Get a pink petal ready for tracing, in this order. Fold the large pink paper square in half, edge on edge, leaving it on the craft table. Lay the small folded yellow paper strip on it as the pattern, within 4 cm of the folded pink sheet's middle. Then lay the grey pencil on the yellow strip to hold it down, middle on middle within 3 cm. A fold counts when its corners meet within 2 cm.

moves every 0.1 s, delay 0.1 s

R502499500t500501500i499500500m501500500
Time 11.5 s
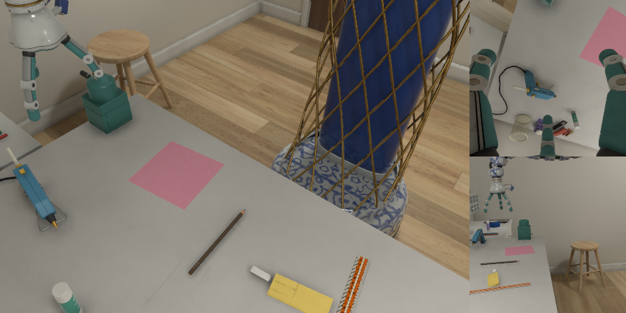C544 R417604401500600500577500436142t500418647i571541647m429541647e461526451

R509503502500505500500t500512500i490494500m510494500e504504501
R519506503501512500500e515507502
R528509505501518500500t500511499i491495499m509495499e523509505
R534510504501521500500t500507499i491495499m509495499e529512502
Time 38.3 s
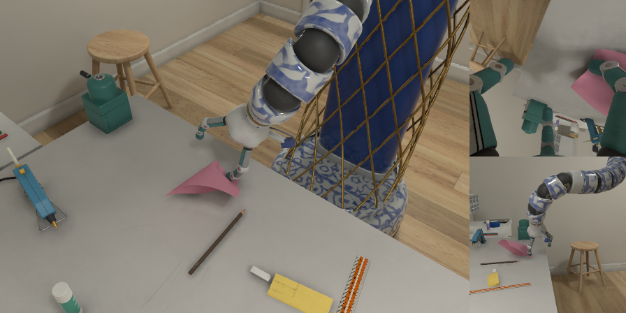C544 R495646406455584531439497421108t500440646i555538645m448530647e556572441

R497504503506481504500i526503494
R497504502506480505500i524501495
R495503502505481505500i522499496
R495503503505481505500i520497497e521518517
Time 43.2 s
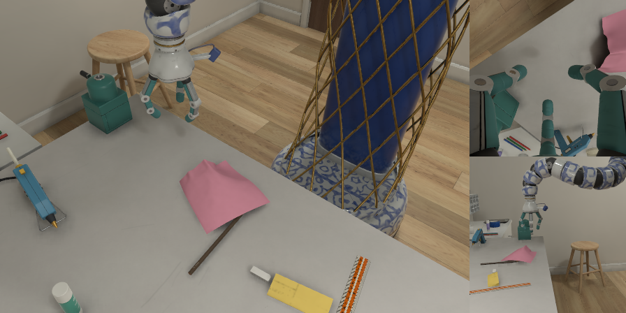C544 R468630419497600502485501401065t500459647i535520646m465520646e529563447

hold
hold
hold
R500499501
R499499501
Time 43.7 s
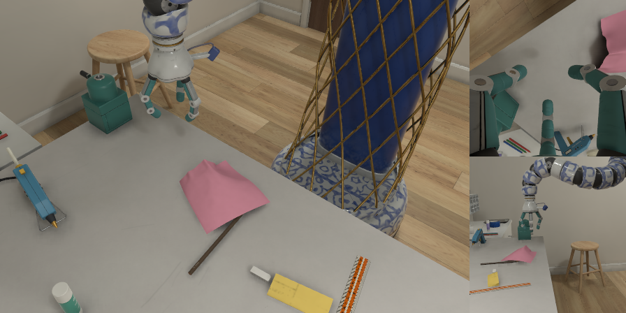C544 R468630419498600502485501401065t500459647i535520646m465520646e528563447

hold
hold
hold
R502500499500499500500t500501500m501500500
R508502493500493501500t500505500i496498500m504498500
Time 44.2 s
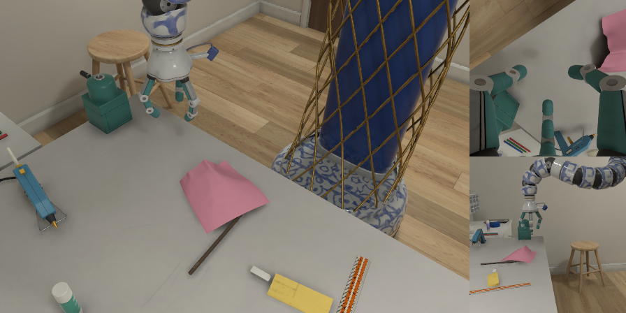C544 R467630420498600502485501401065t500459647i535520646m465520646e527563447

R514504485499486502500
R518505479499480502500t500505500i496498500m504498500
R520506477499477503500t500505500i496498500m504498500
R520506477499476503500t500501500i499499500m501499500
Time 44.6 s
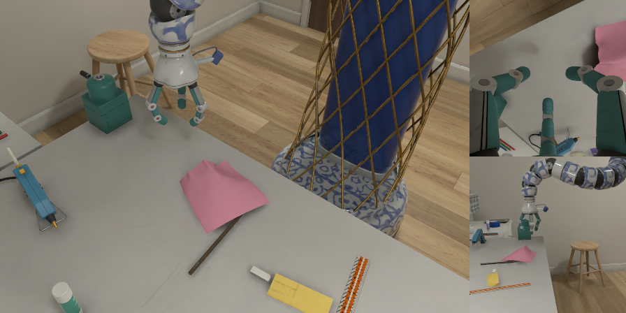C544 R471632415497600501501501400056t500465647i531518646m469518646e530564446

R521506477498477503500t500504499i495497499m505497499
R520506476498477503500t500501500i498499500m502499500
R521506476498477503500t500503499i497498499m503498499
R520507477499477503500t500499501i501500501m499500501
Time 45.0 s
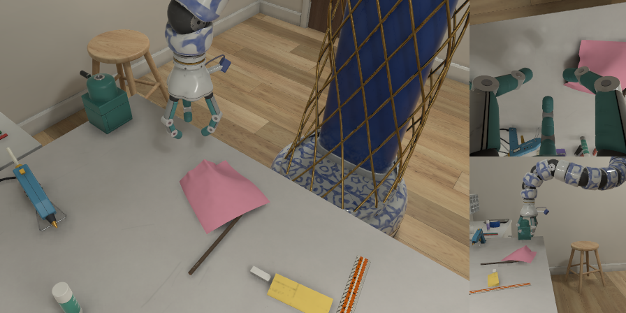C544 R478634406493600498530500405048t500468646i527516646m473516646e537566445

R519509478499478503500t500503499i497498499m503498499e512510499
R514518482499483502500t500499501i501500501m499500501
R508526487499488502500
R504529493
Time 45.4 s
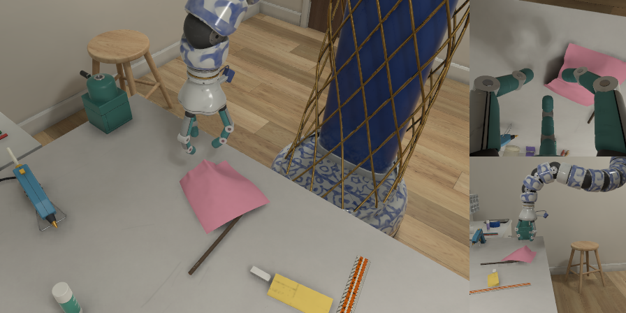C544 R483639400492600496549500413047t500468647i527516646m473516646e539570445

R501525496
R500516499
hold
hold
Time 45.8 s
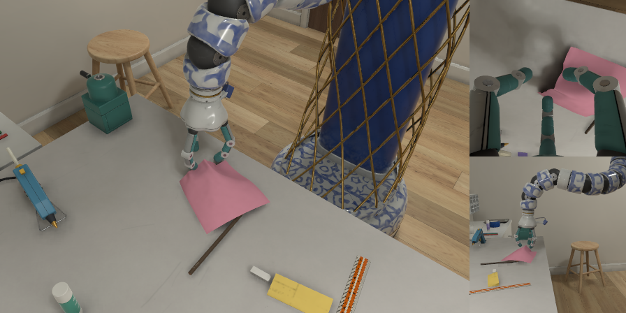C544 R483646399491599495551500414049t500467647i528516647m472516647e538573447

hold
hold
R502502499t500507500i495497500m505497500
R502505497t500513500i489494500m511494500
R502506497t500513500m511494500
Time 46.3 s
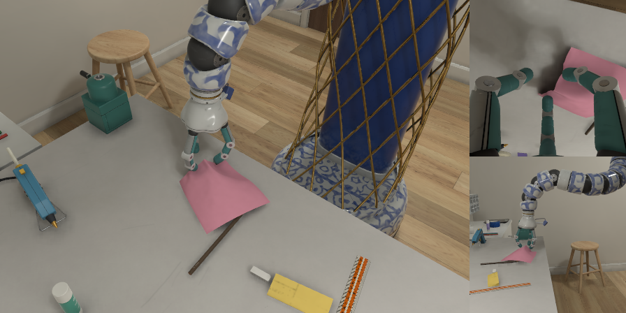C544 R483647398491599495551500414039t500473647i524514647m476514647e538574447

R501506497500500499500t500513500i489494500m511494500
R501504498t500506500i492495500m508495500
R501503498501500499500t500505498i494497498m506497498
R502501498501500499500t500504499i496498499m505498499
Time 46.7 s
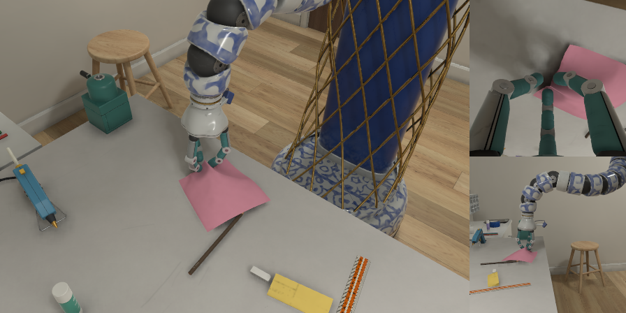C544 R483649398492600495551500414015t500485647i514508647m487508647e537574446

Rt500504499i497498498m504498498
R502498498500500499500t500506498i494496497m506496497
R502497498500500498500t500499500i499500500m500499500
R502496498t500502499i496498499m504498499
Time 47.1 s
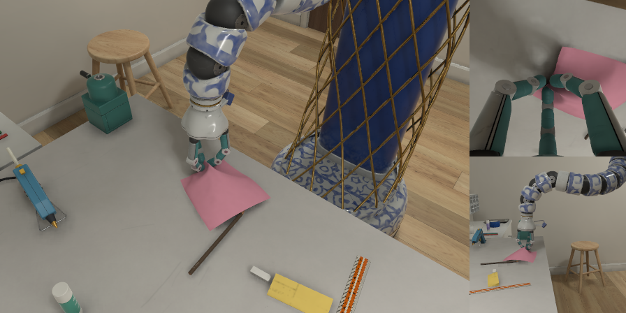C544 R484649397493600496551500414005t500490645i510505645m491505645e536574446

R501495498501500499500t500498501i502502501m498502501
R502495499501500499500t500502500i498499499m503499499
R502495499501500499500t500505498i494497497m506497497
R502496500501500498500t500507497i492495496m508495496
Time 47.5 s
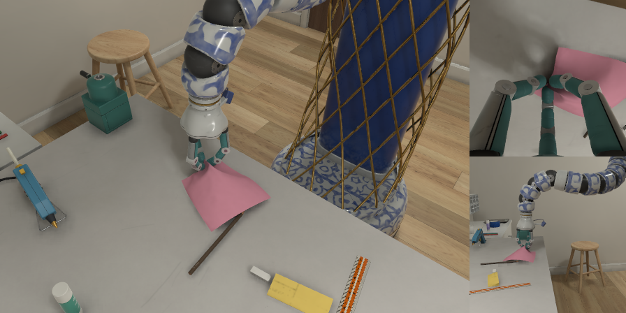C544 R484648396495600497551500414005t500489645i509505645m491505645e535573445

R502496500t500499501i502501501m498501501
Rt500501500i499499500m502499500
Rt500504498i494497497m506497497
Rt500506497i492496496m508496496
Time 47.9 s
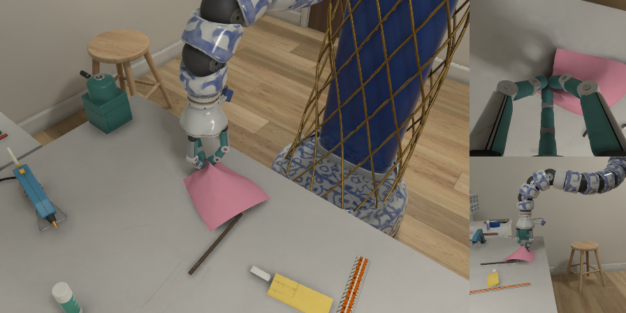C544 R484647396496600497551500414002t500491645i508505645m492504645e534572445

Rt500497501i502502502m497503502
Rt500496503i503502503m496503503
Rt500495503i504502503m495504503
Rt500498501i502501501m497502501
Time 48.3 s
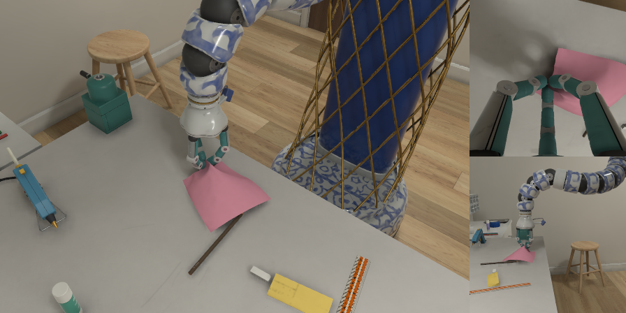C544 R484647396496600497551500414006t500489646i510506646m491505647e534572445

Ri500499500m500501500
Rt500492499i507504499m493504499
Rt500489500i509505500m491505500
hold
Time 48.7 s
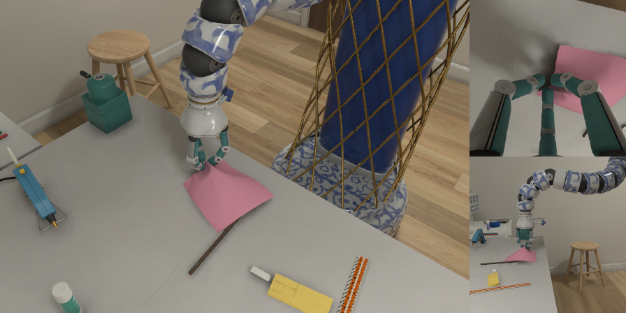C544 R484647396496600497551500414015t500484647i513507647m487508647e534572445

Ri505503500
Rm498501500
hold
R501498500
R501494500
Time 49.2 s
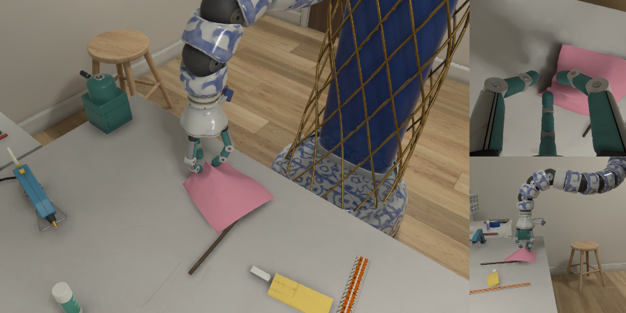C544 R484647396496600497551500414030t500477647i520511646m480511647e534572445

R501490500500497500500
R502485499500491500500
R502483498501484500500
R502483497501480500500
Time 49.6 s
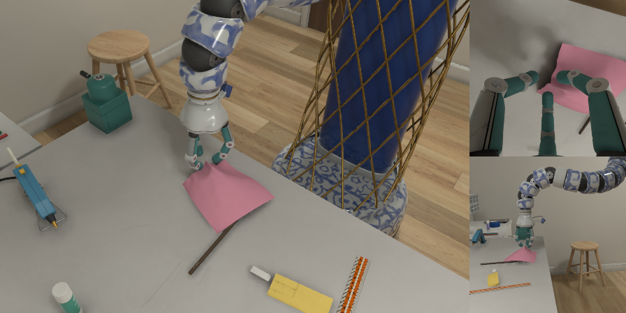C544 R484644396497600497556500417030t500477647i520511646m480511647e534571444

R503485496501478500500
R503490496501477500500
R503495497501477500500
R503498497501477499500
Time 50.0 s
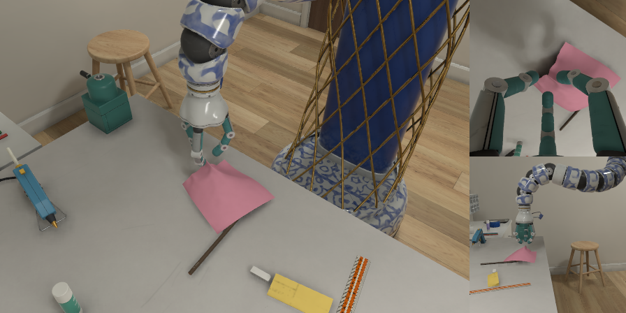C544 R485639395497600498575500433030t500477647i520511646m480511647e534569443

R503499497501477499500
R503499497501477499500
R503499497501477500500
R503499496501477500500
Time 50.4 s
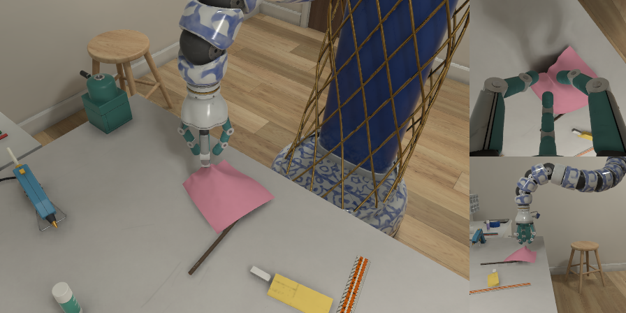C544 R486640394499600498589500455030t500477647i520511646m480511647e533569442

R503498496501477500500
R503498496501477500500
R503499497500477500500e498496499
R503499497500477500500
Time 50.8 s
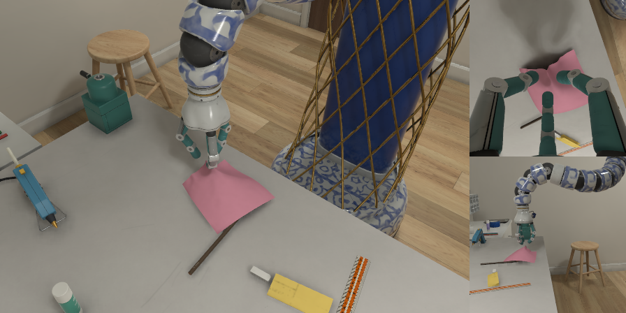C544 R486639393499600500598500480030t500477647i520511646m480511647e532568441

R503499497501480500500
R502499498501486500500
hold
hold
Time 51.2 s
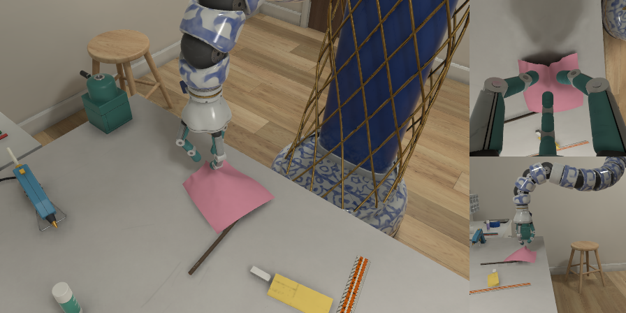C544 R487639392500600500600500501030t500477647i520511646m480511647e531567441

hold
hold
R505505499500493500500
R508511498500488499500
R508515499500488499500
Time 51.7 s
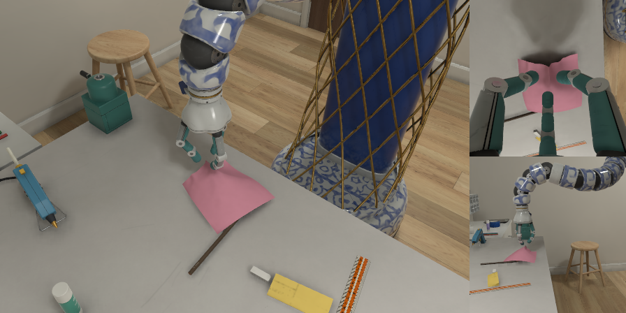C544 R487640391500600500600500505030t500477647i520511646m480511647e531568441

R505516500
R503515500
R501515500
R500514500
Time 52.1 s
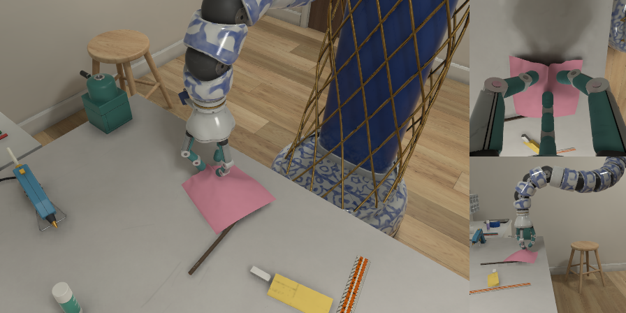C544 R489646391501600501599499514030t500477647i520511646m480511647e531571442

R500513500
R501512500
R501510500
hold
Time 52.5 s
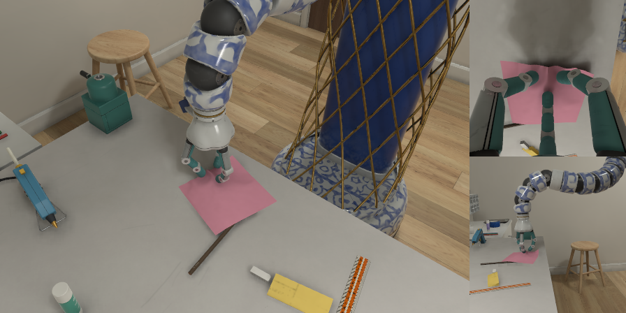C544 R489650391501600500599499514030t500477647i520511646m480511647e530572442

R501503500
hold
hold
hold
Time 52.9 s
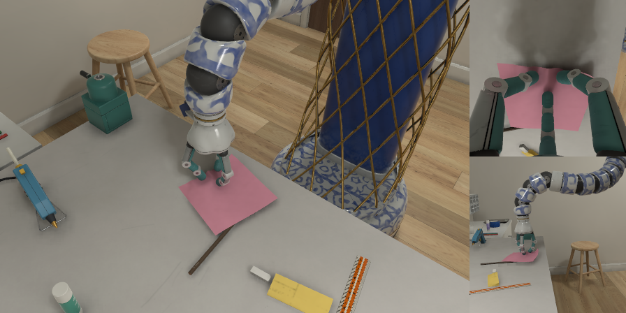C544 R489651391501600500599499514030t500477647i520511646m480511647e529573442

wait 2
R501500501
R501501501
hold
R501501500
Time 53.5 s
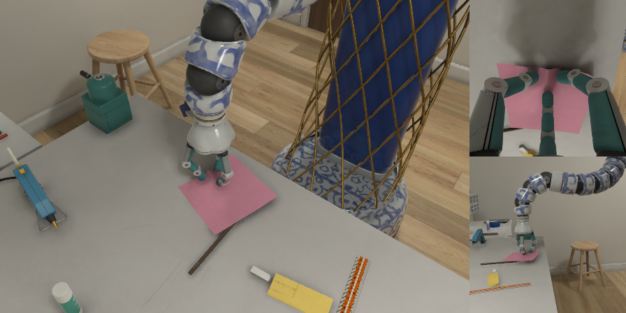C544 R489652391501600500599499514030t500477647i520511646m480511647e529573443

hold
hold
R501500500
hold
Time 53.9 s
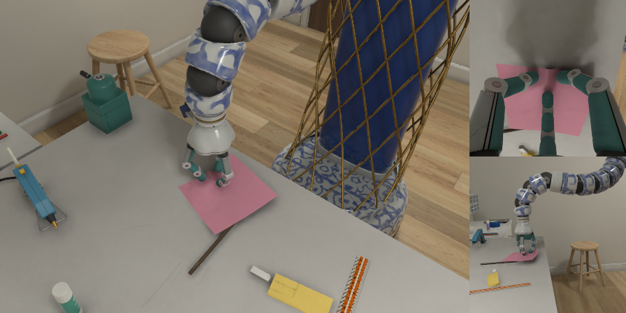C544 R489652391501600500599499514030t500477647i520511646m480511647e529574443

hold
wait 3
R501500500
R501501500
hold
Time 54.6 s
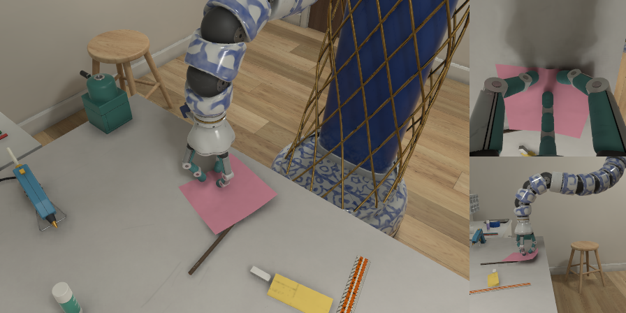C544 R489652391501600500599499514030t500477647i520511646m480511647e529574443

R501501501
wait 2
Rt500505500i496498500m505497500
hold
Rt500505500i496498500
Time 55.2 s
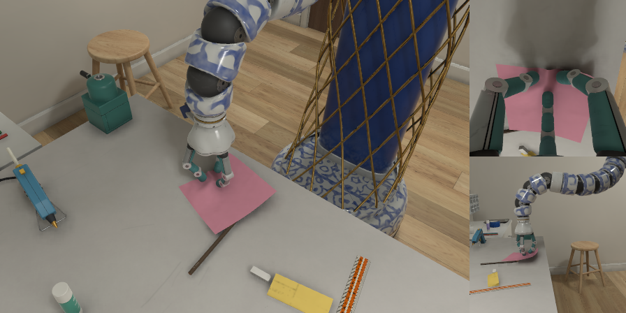C544 R489652391501600500599499514027t500479647i519510647m481511647e529574443

Rt500506500i496498500m505497500
Rt500506500i496498500m505497500
Rt500506500i496498500m505497500
Rt500506499i495498500m506497499
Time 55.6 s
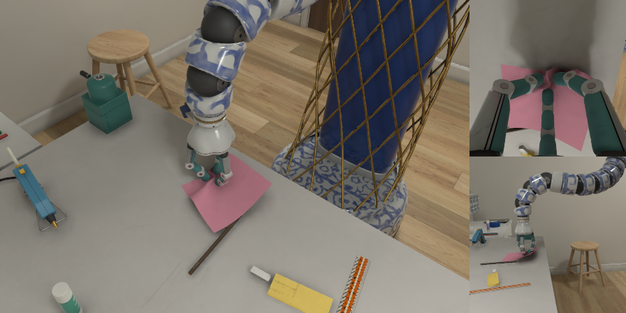C544 R489652391501600500599499514016t500485647i515508647m486508647e529574443

Rt500506499i495497499m506497499
Rt500506499i494497499m506497499
Rt500505500i494497499m506497499
Rt500506499i498500499m501500499
